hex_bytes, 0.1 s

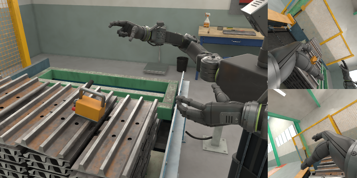R -51 183 880, -51 11 -85, -77 -50 40, 81, tips 13 -11 103, 20 88 105, 5 90 105, -8 34 56, -18 33 50. L 155 249 480, -33 -5 94, 92 -23 31, 81, tips 13 10 103, 18 -89 104, 3 -89 105, -11 -90 102, -24 -88 86. Camera 1691, 0 44 90, 100 0 0

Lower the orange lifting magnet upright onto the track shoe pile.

7947DC8308417C673513180080F8018008008008007E68008017FF7F2800800800800800800800800800000800800800800800800800800800800800800800800800
